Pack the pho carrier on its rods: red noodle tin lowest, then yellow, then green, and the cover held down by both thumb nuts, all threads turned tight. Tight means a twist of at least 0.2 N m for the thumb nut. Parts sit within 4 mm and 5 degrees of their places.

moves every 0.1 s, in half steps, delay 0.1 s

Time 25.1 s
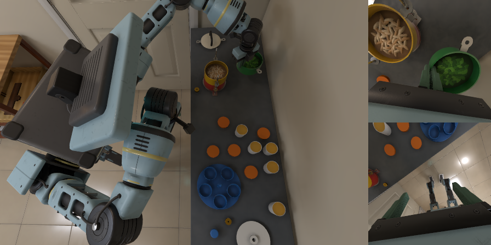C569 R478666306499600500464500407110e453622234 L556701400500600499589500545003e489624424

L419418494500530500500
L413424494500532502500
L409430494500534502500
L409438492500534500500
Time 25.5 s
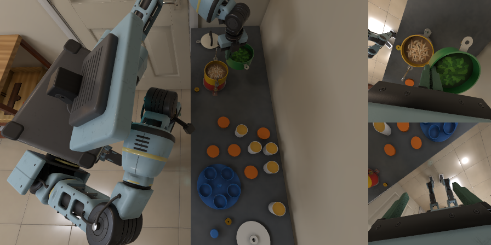C569 R478666306499600500464500407110e453622234 L538684399501600499597500523003e473618435

L415450492500532500500
L433472495500526502500
L456490497500518502500
L478500498
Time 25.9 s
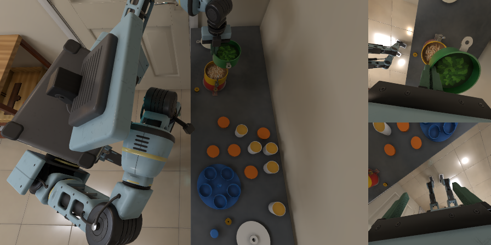C569 R478666306500600500464500407110e453622234 L522675397500600499600500501003e461620444

L494500498500502500500
hold
L500498500
L498502500
L490518501500500498500
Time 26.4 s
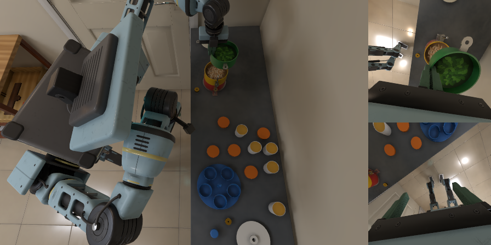C569 R478666306500600500464500407110e453622234 L520675397500600499600500499003e460621446

L482534501
L476546502502500496500
L478550502
L486542501
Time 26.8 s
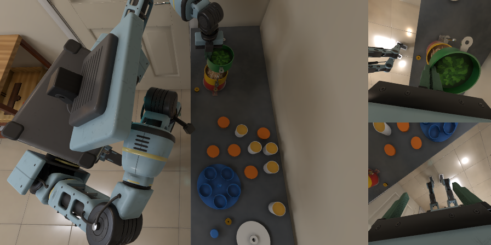C569 R478666306500600500464500407110e453622234 L516684397502600500600498499003e458626449

L494532500e501522510
L498526500e504518506
L500520500
hold
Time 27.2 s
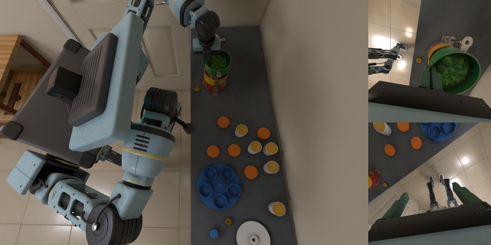C569 R479666306500600500464500407110e453622234 L515691397502600500600498499004e458630451

hold
hold
L500516500
L500532500
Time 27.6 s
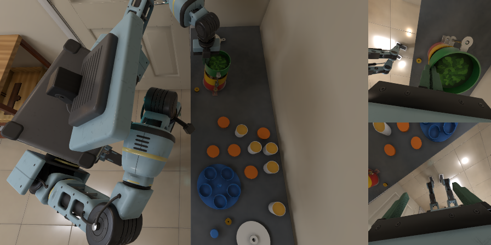C569 R478666306500600500464500407110e453622234 L515692397502600500600498499003e458631451

L500530500
L500520500
hold
hold
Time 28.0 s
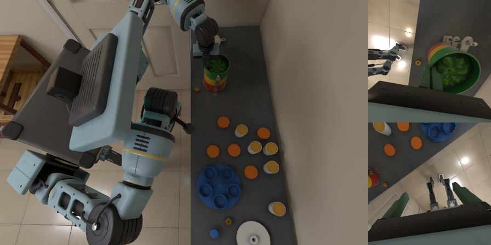C569 R478666306500600500464500407110e453622234 L514698397502600500600498499003e459633451

L502498500
hold
L500500500500498500521
hold
hold
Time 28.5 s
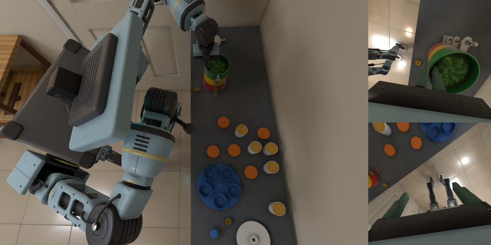C569 R478666306500600500464500407110e453622234 L515698397502600500600498500020e459633451

hold
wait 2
L500478500
L502454502500500500520
L505446520
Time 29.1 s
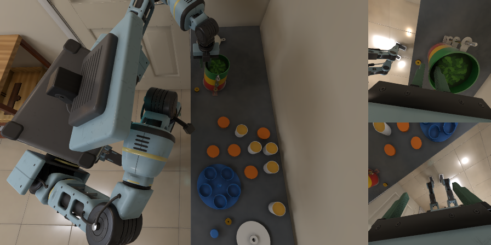C569 R479666306499600500464500407110e453622234 L515696397502600500600498500024e458632451

L507452542
L513466571
L517480597500498500500
L520494609500496500500
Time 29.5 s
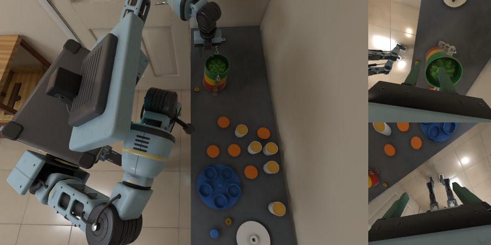C569 R478666306500600500464500407110e453622234 L516686407502600500600498500044e452628452

L520504613500496502500
L520514613
L520522613
L520532611502498500500
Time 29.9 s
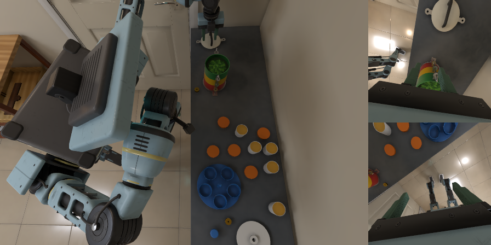C569 R478666306500600500464500407110e453622234 L521687431501600499600499503044e446627453

L520540607
L519550601502498500500
L519560595
L516572579502498502500
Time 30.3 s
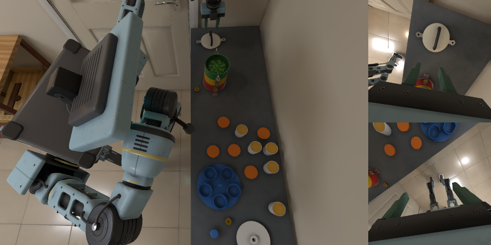C569 R478666306500600500464500407110e453622234 L525695455501600499600499504044e447631454

L510576559
L506566534
L503548514
L500524504
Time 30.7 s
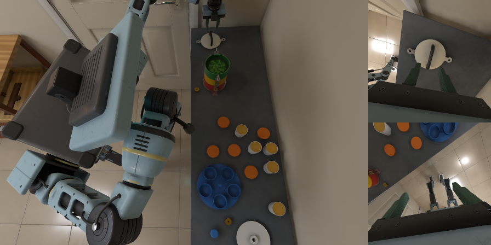C569 R479666306500600500464500407110e453622234 L527710468500600499600500505044e453639455

hold
hold
hold
L502524500
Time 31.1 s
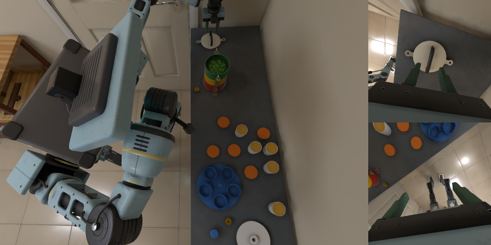C569 R478666306500600500464500407110e453622234 L527713469500600499600500505044e453640455

L502546500
L502550500
L502540500
L500524500
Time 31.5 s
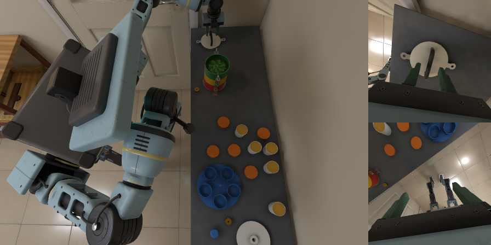C569 R479666306500600500464500407110e453622234 L528722469500600499600500505044e455643455

hold
hold
L500500498500500498460
L500500498500500498460
L500500500500500500460
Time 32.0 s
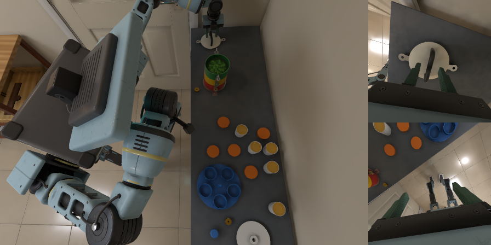C569 R478666306500600500464500407110e453622234 L528724469501600499600499505044e456644455

L500500502500500500469
hold
L500500500
hold
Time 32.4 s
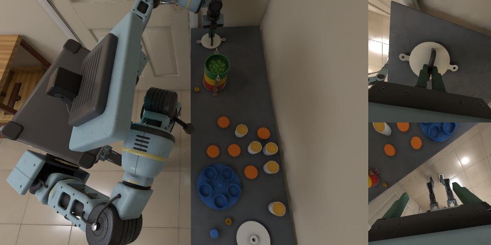C569 R478666306500600500464500407110e453622234 L528724469501600499600499505011e455644455

hold
L500474498
L500444496
L501414492500506500500
L503396482500512500500
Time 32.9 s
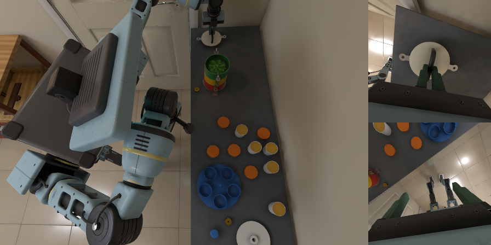C569 R479666306500600500464500407110e453622234 L528716468501600499600499504011e454641455

L504386470500520500500
L505388456500528502500
L506400437500540502500
L509410423500550500500
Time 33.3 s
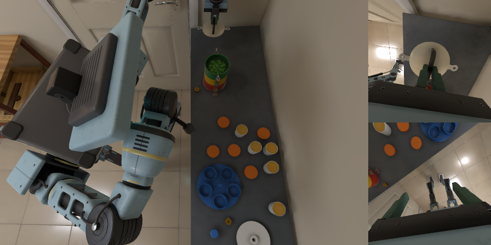C569 R478666306500600500464500407110e453622234 L529691460500600500599500486011e451635455

L510424409500558500500
L511438397498566500500
L513454395498570500500
L513468395500570500500e537498485
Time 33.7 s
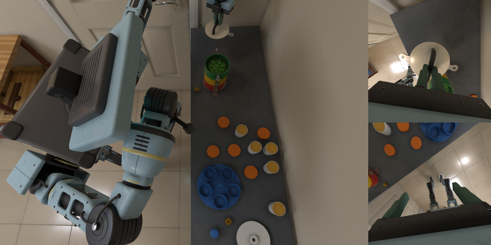C569 R478666306500600500464500407110e453622234 L530675439501600500582499442011e454634453

L512478389500572500500e532462474
L512484381498576500500e534442464
L512494381498576500500e537448459
L512504389498572500500e537456457
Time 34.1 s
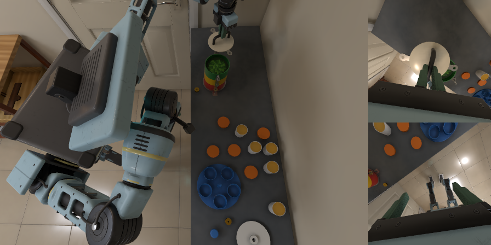C569 R478666306500600500464500407110e453622234 L533671415500600500538500407011e462628448

L510508411498558500500
L506506439498538498500
L504504468498520498500
hold
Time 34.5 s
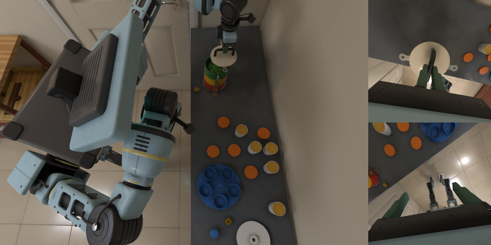C569 R479666306499600500464500407110e453622234 L535672397501600500500500400011e469620440

hold
L500498500
hold
L486506501
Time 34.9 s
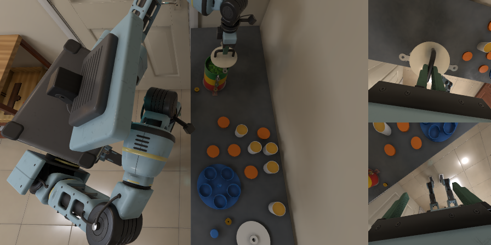C569 R478666306500600500464500407110e453622234 L535673397501600499499499400011e470620439

L470516502
L470526502
L478532500
L488532501
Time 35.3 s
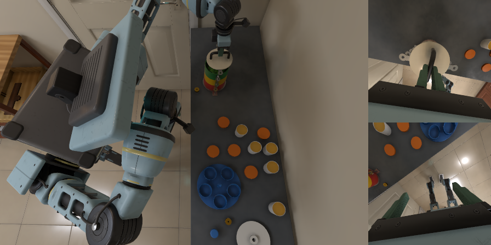C569 R478666306500600500464500407110e453622234 L529677397501600499499499400011e467624443

L496524500
L500518500
L500516500
L500518500
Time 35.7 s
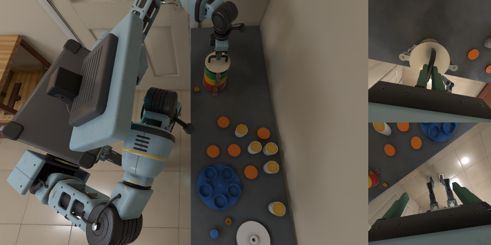C569 R478666306500600500464500407110e453622234 L529682397501600499499499400011e467627445

L500518500
L500512500
hold
hold
L500502500500500500523
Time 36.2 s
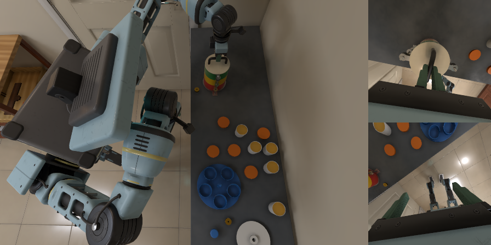C569 R478666306500600500464500407110e453622234 L529685397501600499499499400011e468628445

hold
hold
hold
hold
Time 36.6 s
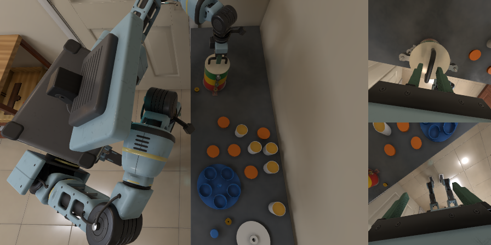C569 R478666306500600500464500407110e453622234 L529686397501600499499499400034e468629445

hold
L500474500500498500500
L496446496500492498505
L479428485501468490500
L460426475503440484500
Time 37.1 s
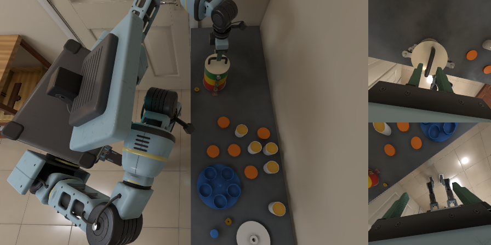C569 R479666306499600500464500407110e453622234 L528678397502600500506499400039e467626445

L448450470507424479500e457442491
L444480470511416479500
L446518472513418481500
L448552474513424483500
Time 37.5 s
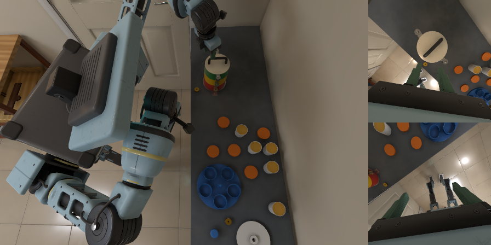C569 R478666306500600500464500407110e453622234 L516669390515598512560500420039e458614443

L454582479511436487500
L465606484509450491500
L473618490508464495500
L481622493506476498500
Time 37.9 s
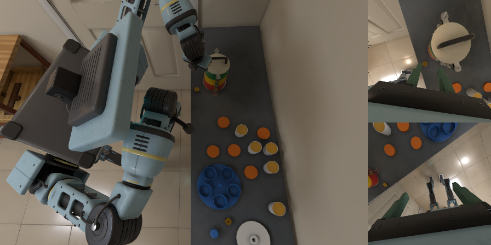C569 R478666306500600500464500407110e453622234 L507689386515595528588499453039e462604432

L488620495502484498500
L492614497500490498500e580550470
L496592498e563554484
L498564498e542548495
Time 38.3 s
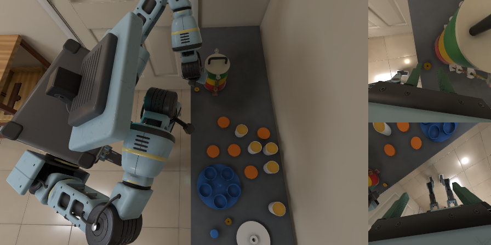C569 R478666306500600500464500407110e453622234 L505715385513594532593500463039e480609422

L498534498500500500500e522534504
L500512500e508516503
hold
hold
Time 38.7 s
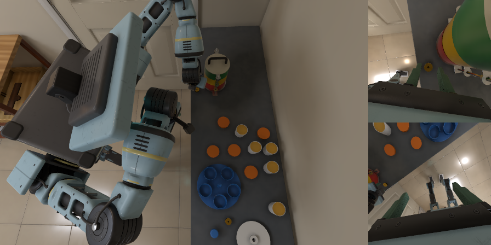C569 R478666306500600500464500407110e453622234 L505722384513594532593499463039e486617421

L500522500
L500544500
L500548498e528540494
L500540498e521546507
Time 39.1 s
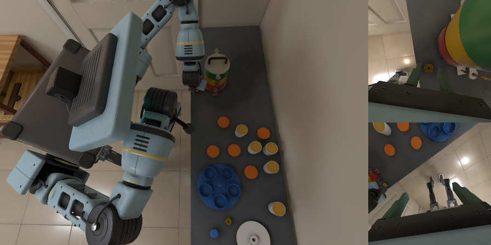C569 R478666306500600500464500407110e453622234 L505728384513594532593500463039e489620420

L500522500e509530511
hold
L500500500
L500500500500500500461
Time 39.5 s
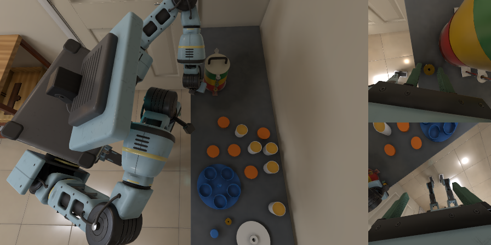C569 R478666306500600500464500407110e453622234 L505732384513594532593499464039e492626421

hold
hold
hold
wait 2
L500476500
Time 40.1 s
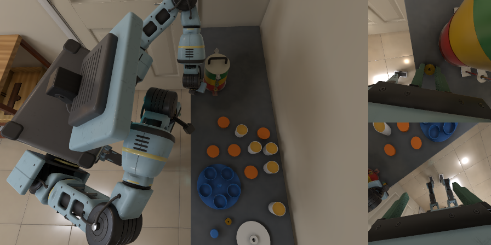C569 R478666306500600500464500407110e453622234 L505732384513594532593499464026e492626421

L502446500
L504416498500498500500
L506396498500496500500
L512384497500492500500
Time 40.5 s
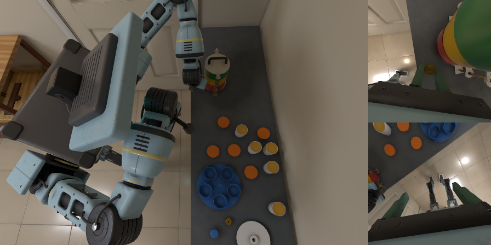C569 R478666306499600500464500407110e453622234 L505721384513594531593499464026e486620425

L516382497502488500500
L524384494502484500500
L534386494502478500500
L547394489500468500500
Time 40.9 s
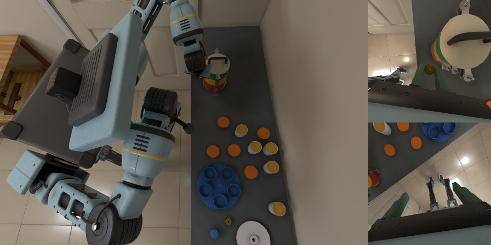C569 R478666306500600500464500407110e453622234 L508695383511594532596499472026e474610429

L559406486500460500500
L569434483500454500500
L569468481500454500500e543496449
L553498486502464500500e546518469
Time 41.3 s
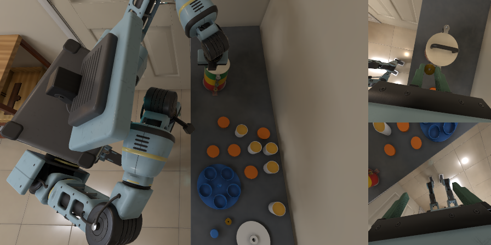C569 R478666306500600500464500407110e453622234 L520675380500594533600500501026e474602420

L533518492502476500500e535520482
L516516497500488498500
hold
L500500500
